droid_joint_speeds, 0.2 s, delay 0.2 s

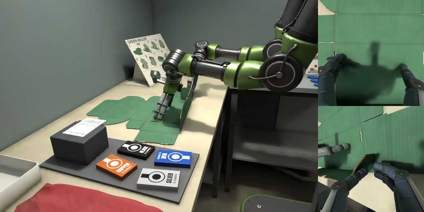R joints 13 6 88 66 -99 79, 523 -158 47, 17 43 -88, 7 -90 -43, 12, tips 0 -15 146, 12 14 147, -12 14 146. L joints -16 12 84 34 -70 95, 588 26 18, 32 2 -95, 0 -100 -3, 126, tips 0 74 145, 12 -72 147, -12 -75 145. Torso joints 654. Base. Camera 294 880 393, 32 -87 -37, -94 -33 -4

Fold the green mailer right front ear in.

[-0.34, -0.03, 0.06, -0.03, 0.14, 0.30, 0.88, 0.000, 0.000, 0.000, 0.000, 0.000, 0.000, 0.000, 0.000, 0.000, 0.00, 0.00, 0.00, 0.00, 0.00, 0.00, 0.08, 0.000, 0.000, 0.000, 0.000, 0.000, 0.000, 0.000, 0.009, 0.003, 0.000, 0.000, 0.000, 0.00]
